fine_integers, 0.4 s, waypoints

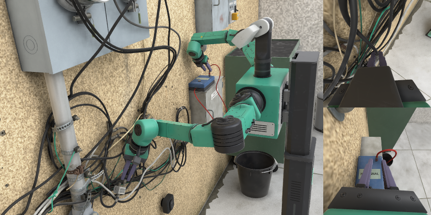R 473 -539 1022, -7 -72 -69, -99 10 0, 26. L 456 431 872, 44 5 -90, -76 -52 -40, 10. Camera -192 1306 1550, 44 -82 -36, -89 -45 -8
47321,-53916,102229,16387,-18208,7030,2600,45614,43150,87178,-24731,13710,-5378,1005

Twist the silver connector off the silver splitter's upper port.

47281,-53999,102197,16386,-18210,7030,2600,45710,43274,87152,-24251,6389,-7946,0
